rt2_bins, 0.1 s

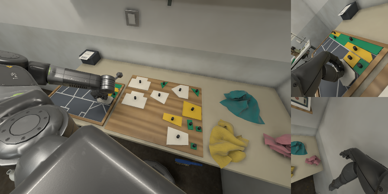R 348 -464 623, 0 0 -100, 87 -50 0, 96, tips 15 -12 123, 21 106 124, 4 106 125, -13 107 122, -28 104 102. L 274 493 41, 0 3 -100, 0 -100 -3, 4, tips 15 -37 124, 24 -57 126, 6 -55 125, -10 -43 55, -22 -42 51. Base. Head 33 52. Camera 54 41 601, 51 34 -79, 55 -84 0

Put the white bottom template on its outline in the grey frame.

0 128 128 128 128 128 128 0 128 128 128 128 128 128 128 128 128 128 128 128 128 128 128 128 128 126 128 128 128 255 128 128 128 128 128 128 128 128 128 128 128 128 128 128 128 128 128 128 128 128
